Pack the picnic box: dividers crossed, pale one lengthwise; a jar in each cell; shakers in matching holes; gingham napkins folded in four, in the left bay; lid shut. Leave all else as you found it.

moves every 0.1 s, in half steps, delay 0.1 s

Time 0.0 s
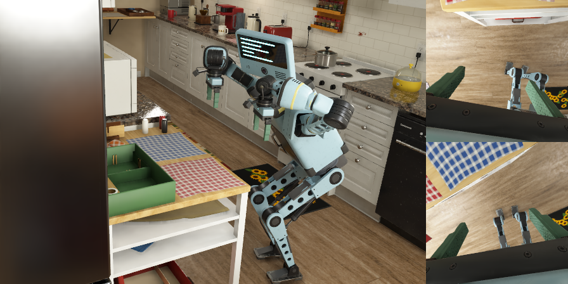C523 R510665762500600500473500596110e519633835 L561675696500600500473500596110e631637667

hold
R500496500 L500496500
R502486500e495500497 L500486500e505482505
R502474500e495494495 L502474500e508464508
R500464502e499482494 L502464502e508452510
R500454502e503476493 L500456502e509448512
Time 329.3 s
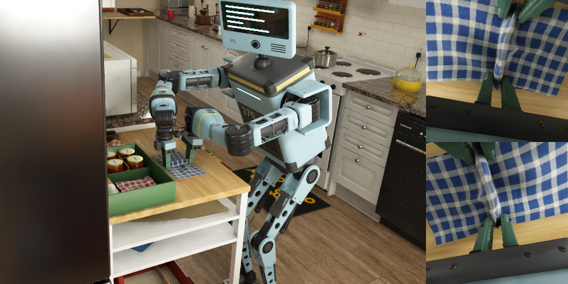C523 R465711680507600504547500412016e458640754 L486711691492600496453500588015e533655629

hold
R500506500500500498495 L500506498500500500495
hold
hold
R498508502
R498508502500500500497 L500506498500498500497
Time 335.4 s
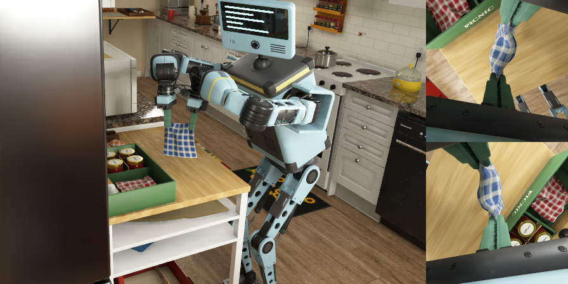C523 R466663672508599488477490403003e460616756 L488662666487599492522510597003e545623614

R499488484493528506500 L488490466493526504500e516496488
R499488484493528504500 L488490464493526506500
R498488482493526504500 L488490464493526506500
R498490482493526506500 L486490464491526504500
R498490480491526506500 L484490463491526504500
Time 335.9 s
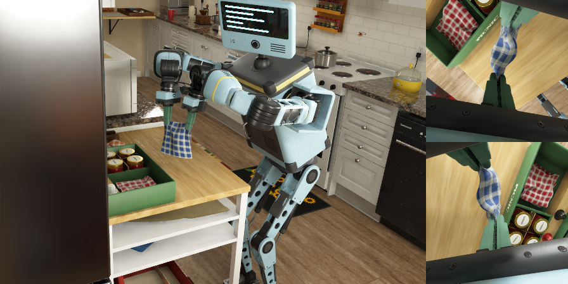C523 R466659668499598481454483413003e461612755 L485659656480598490545518588003e550621610

R497488478491526504500 L484490463493528506500
R497488476493526504500 L486490464493528506500
R493490477493526506500 L486490462493526506500
R491492475493528506500e513484487 L483490461493526506500
R489492476493528506500e515484482 L481492461493526506500
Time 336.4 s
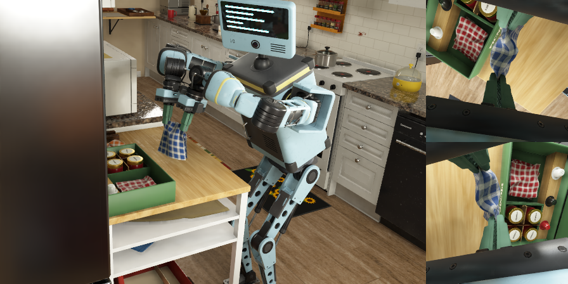C523 R464656662489596475435474428003e463609752 L481656646473596489564527572003e555622607

R487492476493526504500e513488485 L477492462491526506500
R484494475491524506500 L473494461491526506500
R475498471490516512500 L466498456490516510500
R468494464487508517500 L456494450488508519500
R460500460486504519500 L450498450488504519500
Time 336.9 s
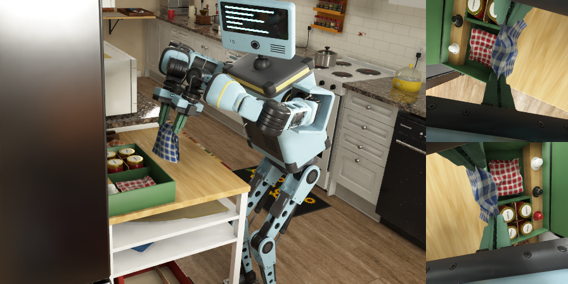C523 R460654655477593472423465447003e467606747 L474654635464593488576536553003e558623605

R456502456488504519500 L449500452488502519500
R453502455489504517500 L447502454488502519500
R451502453487502517500 L447502452488504519500
R451502453488502519500 L449500452490504519500
R451502453488502519500 L449500454490502519500
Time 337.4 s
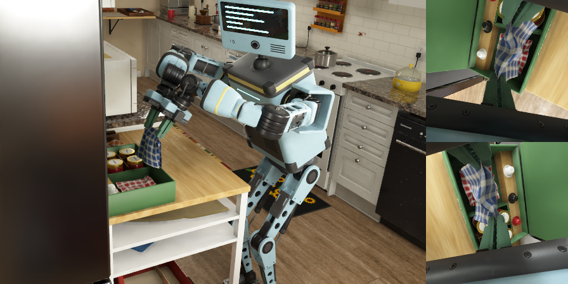C523 R448654643461584463429447454003e470609741 L460655621449583479570555546003e557627605

R451500453487504517500 L447500454490502519500
R453500455487504517500 L449500456489502517500
R461500461491502516500 L457498460491502514500
R469500470492500512500 L467500470492502512500
R479500480493500508500 L477498480494502510500e495500503
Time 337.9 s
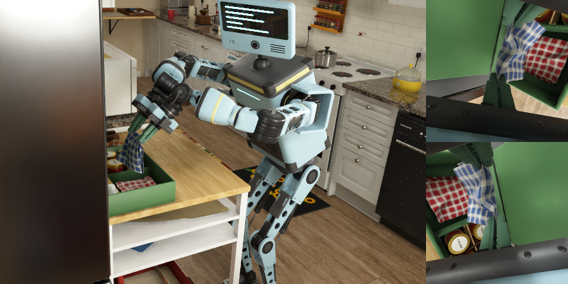C523 R436655632448574457437433462003e474614732 L448655610437573474563568539003e554631606

R487500488497502505500 L485498489497502507500
R495498495 L493498495499500504500
R500502498
hold
hold
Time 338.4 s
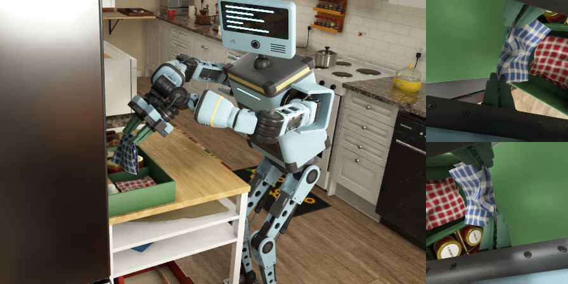C523 R432655628444570455440429464003e476616729 L443655605432568472559573536003e554631606

hold
hold
hold
R498502498498500502500 L500502498
R495506497 L498506498
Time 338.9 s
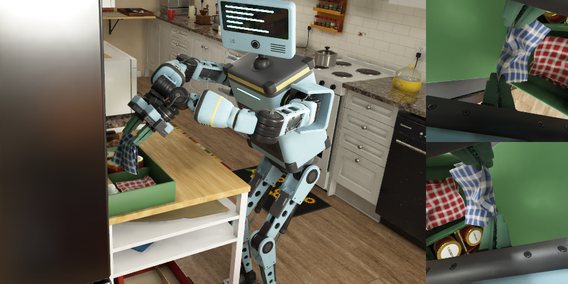C523 R432655628444570455440429464003e476616729 L443655606433568472559573536003e554631606

R493512495498500502500 L493512495498500502500
R490518494497500505500 L489518494497502505500
R486524491495500505500 L486524491495502505500
R483528487495500507500 L483528487495500507500
R481530488495500507500 L483530487495500507500
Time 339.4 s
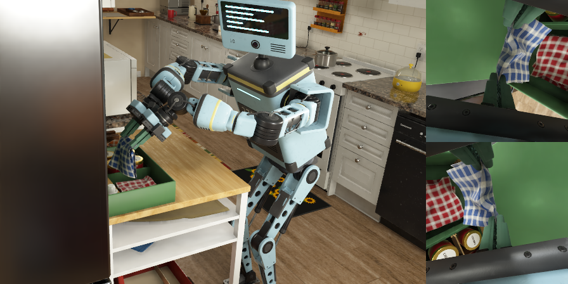C523 R429659626442566453442426466003e476619728 L441659604431566471557575534003e553634607

R483530487493498508500 L483532487495500507500
R483530489494498510500 L483530489495500507500
R484532491496500509500 L484532491497500507500
R486532493 L486532493497500505500
R490536494497500503500 L490536492
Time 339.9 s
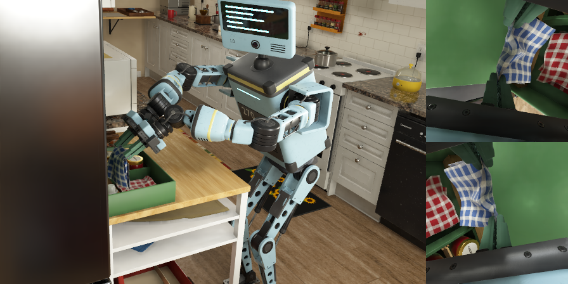C523 R424667623437560450449420469003e477626726 L436667601427560469552579531003e552640607

R492536493497500503500 L492536493498500502500
R493538495498500502500 L493538495
R500536498502500500500 L498538500502500500500e498510502
R505538505505500493500 L507538505503500495500
R517534511507500486500 L518532508508500488500
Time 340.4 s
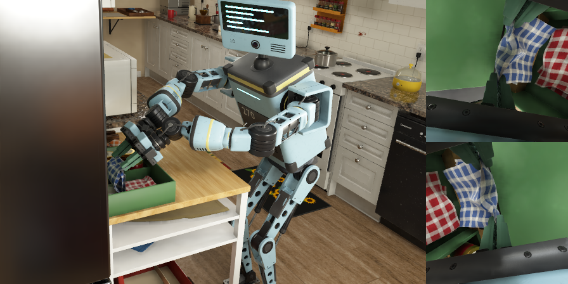C523 R423677622436558450450419470003e478633724 L434678600426559468551580531003e551644609

R524530517510500481500 L526530515510500481500
R529526518512500479500 L529524518511502477500
R531526518514500479500 L529526518513502477500
R531528518516500478500 L528528516513500477500
R531528518516500478500 L531528518513500477500
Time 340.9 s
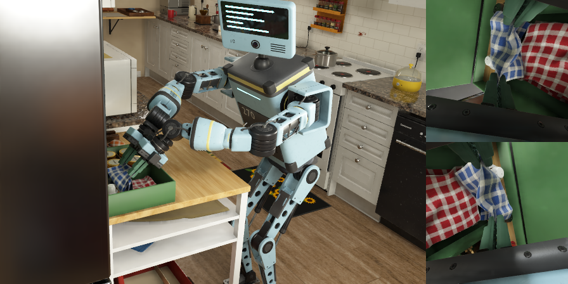C523 R429685626447573456437432463003e477634725 L441686603437573475564568537003e551644608

R528526516513500477500 L529524518513500477500
R526524517513500477500 L526524517513500477500
R526524517513500477500 L526524515513500477500
R528524516513500477500 L528526516515500476500
R528526516514500479500 L528524516513500477500
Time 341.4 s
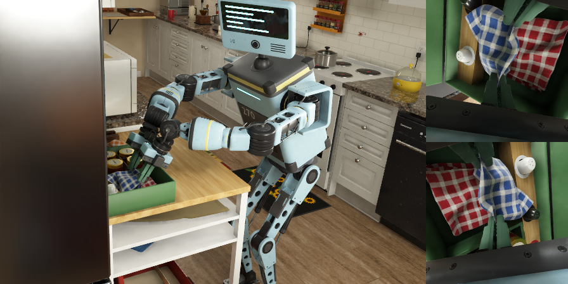C523 R437692631465587466424452455003e478637723 L448693608455588485576547545003e550644610

R528526516514500479500 L528524516512500479500
R529524518514500479500 L528524516512500479500
R531524518512500481500 L531524518512500481500
R526520517509502486500 L526520515509500484500
R519514514508500488500 L521516512507500486500
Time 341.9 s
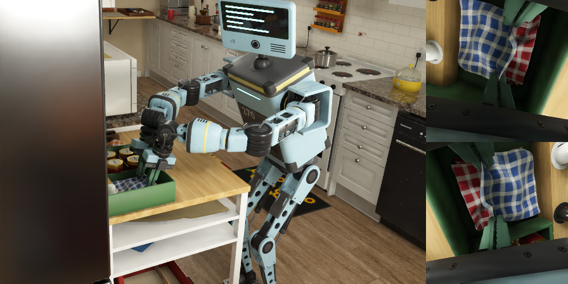C523 R444699635482595476417472451003e483640719 L455699612471596495583527549003e548646611

R512510510506500490500 L514510509506500490500
R509508504 L507506505503500495500
L504504501
hold
hold
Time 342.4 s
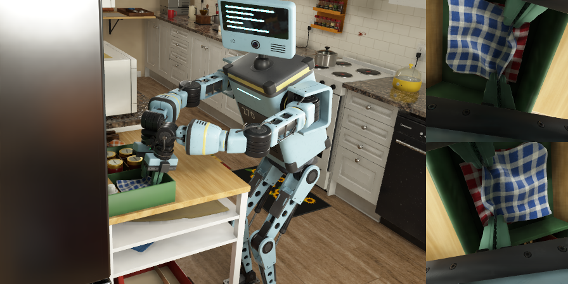C523 R448702637490598481415481450003e483641719 L460702615480598500585517550003e547647612

hold
R500500500500500500519 L500500498500500500519
hold
R500498500 L500498500
hold
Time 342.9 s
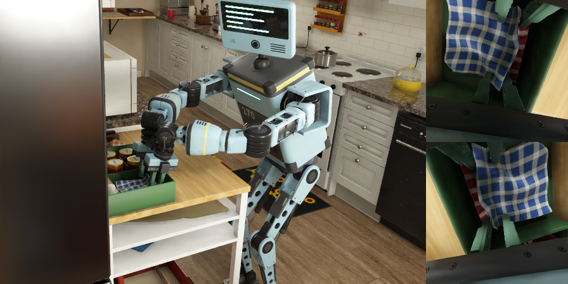C523 R448702637490598481415481450022e483641719 L460702615480598500585517550022e547647612

hold
R500498500 L500498500
R500496500 L500496500
R500490502 L500490500
R502484502 L502484502e501486496
R502476502 L502476502
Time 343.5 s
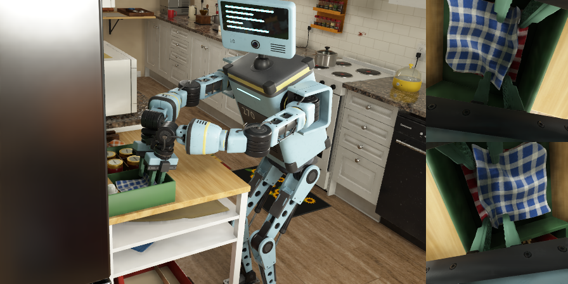C523 R448700638490598481415481450022e483641719 L460701615480598500585517550022e547646612

R502470502 L502470502
R500466500 L500466502
R500470500 L500470500
R500480500 L500480500
R500490500 L500490500
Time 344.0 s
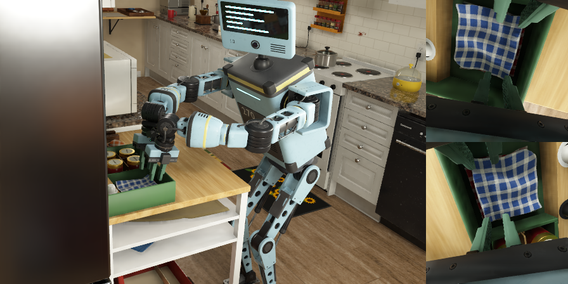C523 R448693638490598481415481450022e481636720 L460694615480598500585517550022e548642611

R500496500 L500496500
hold
hold
hold
R500492500 L502492500
R500480502 L502482502
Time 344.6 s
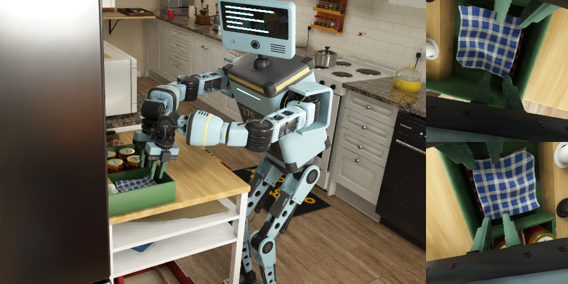C523 R448691638490598481415481450022e481636720 L460692615480598500585517550022e548641611

R502464508 L503466503
R498454517502500498496 L503456512500500500496
R485458542503500497500 L503458534498502502500
R474468569503500497500e437466569 L502470555495504505494e502480498
R468482587505500497500 L501480559493504506500
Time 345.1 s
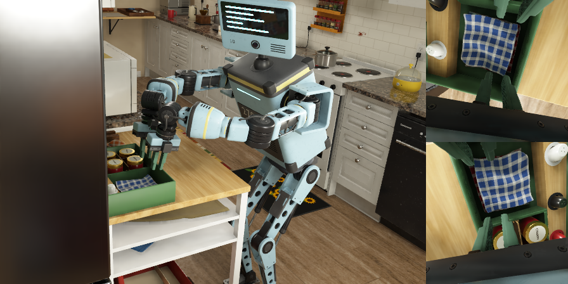C523 R447682642490598482415483450018e476630726 L461683618479598500585518550018e548638610

R466490589505500495496 L498490556493504508500
R464496588505500495500 L498498556493504508500
R464494588505500497500 L500496557493504508496
R466494589505500497500 L499496562493504508500
R466494589505502495496 L499496562493504508500
